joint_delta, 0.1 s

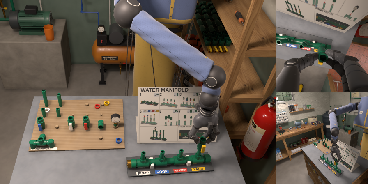R joints 89 -5 -110 61 -68 11 48, 849 229 1011, -2 8 -100, -35 93 8, 20, tips 0 -22 177, 15 20 178, -15 22 178. Torso joints 912. Base. Camera 1747 -44 2092, -73 -3 -68, -8 100 5

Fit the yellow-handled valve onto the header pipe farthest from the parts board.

R492498496492506496496485t500503499i500499500m500498499 T505 B500500500
